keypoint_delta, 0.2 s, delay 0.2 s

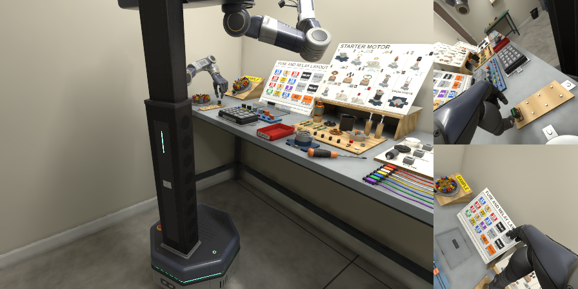R 412 30 1288, 0 100 0, 50 0 87, 96, tips 15 -12 123, 21 106 124, 4 106 125, -13 107 122, -28 104 102. L 15 338 1524, 4 100 -5, -58 7 81, 15, tips 15 -25 124, 15 -69 125, 7 -43 74, -10 -40 66, -21 -39 59. Base. Camera 1267, 0 40 91, 100 1 0

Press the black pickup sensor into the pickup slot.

R500500500500500500500500500 L500527499502500497497501504t500500500i500500500m500500500r500500500l500500500 B500500500
